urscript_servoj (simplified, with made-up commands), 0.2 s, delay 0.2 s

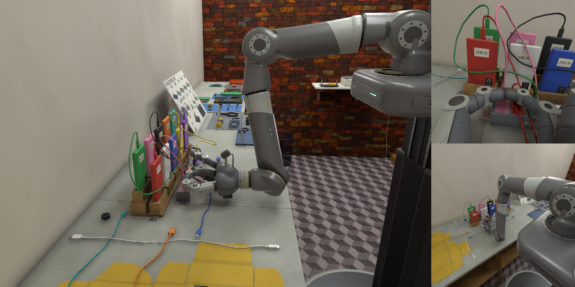R joints 13 90 14 104 38 -124 115, 680 -1 868, 99 -11 -4, -10 -99 7, 0, tips 0 -10 158, 30 127 155, 0 10 160, -30 126 156. Torso joints 910. Base. Camera 583 951 1338, 0 -94 -34, -100 1 -1
servoj([0.2202, 1.5662, 0.2419, 1.8189, 0.6606, -2.1728, 2.0000])
rq_move(255)
set_thumb([0.000, -0.010, 0.158])
set_index([0.030, 0.127, 0.155])
set_middle([0.000, 0.010, 0.160])
set_ring([-0.030, 0.126, 0.156])
set_torso([0.910])
set_base([0.000, 0.000, 0.0000])

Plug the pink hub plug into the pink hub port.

servoj([0.2210, 1.5682, 0.2421, 1.8181, 0.6628, -2.1738, 1.9993])
rq_move(222)
set_thumb([0.000, -0.024, 0.158])
set_index([0.030, 0.125, 0.157])
set_middle([0.000, 0.021, 0.160])
set_base([0.000, 0.000, 0.0003])
